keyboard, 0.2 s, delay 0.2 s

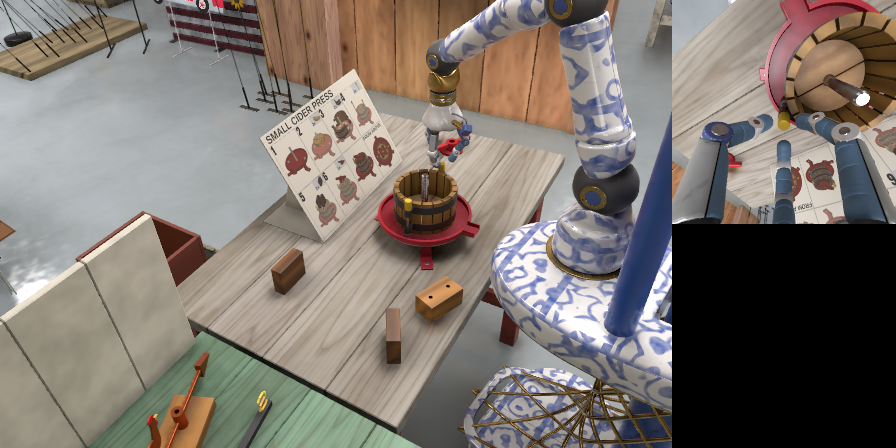R 197 739 1161, 2 100 0, -100 2 6, 31, tips 0 -23 146, 20 12 147, -21 12 147. Base. Camera 914, -5 62 78, 100 8 0

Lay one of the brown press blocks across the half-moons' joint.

> a10 r16 s1 e2 z23 thumb 0 -11 -1 index 9 5 0 middle -9 5 0
